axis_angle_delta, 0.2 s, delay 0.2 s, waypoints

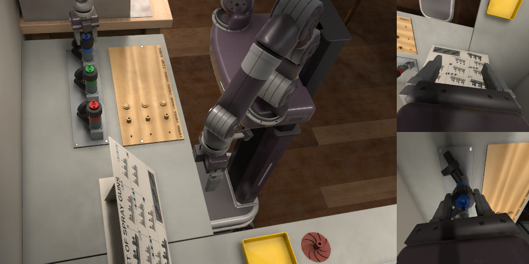R 546 -343 161, 0 0 -100, -99 -14 0, 50. L 283 364 358, 0 1 -100, 0 100 1, 94. Base. Camera 563 840 1315, -25 -51 -82, -96 22 15

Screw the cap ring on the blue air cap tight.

right position: 0.1 0.0 0.0; rotation: 0.00 0.00 -1.00 26.5; gripper: 4.5
left position: 0.0 0.1 0.0; rotation: -1.00 -0.02 -0.06 0.3
base: 0.0 0.0 0.0
